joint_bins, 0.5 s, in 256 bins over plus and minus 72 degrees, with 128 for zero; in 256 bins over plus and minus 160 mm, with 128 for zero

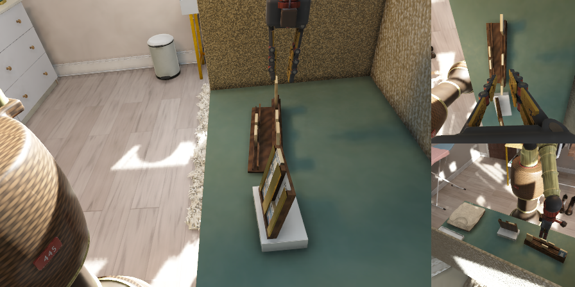R joints -48 47 18 56 1 62 120, 524 565 234, -5 -4 -100, 95 30 -6, 30. Torso joints 299. Camera 691 -162 632, -36 68 -64, 92 37 -12

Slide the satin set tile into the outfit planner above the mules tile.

115 147 121 109 125 129 146 58 128
